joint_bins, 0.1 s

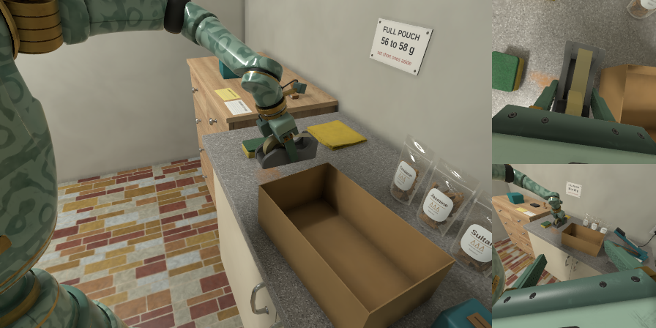R joints 31 29 -10 135 -123 90 -61, 379 -75 1239, 26 91 -32, 93 -15 34, 110. L joints 74 81 -92 102 -141 76 55, 428 525 984, 25 26 -93, 72 -70 -1, 58. Torso joints 426. Camera 600 -74 1375, -35 74 -58, 90 43 -1

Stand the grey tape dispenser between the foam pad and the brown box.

128 128 128 128 128 128 128 255 119 125 125 122 128 114 135 110 128
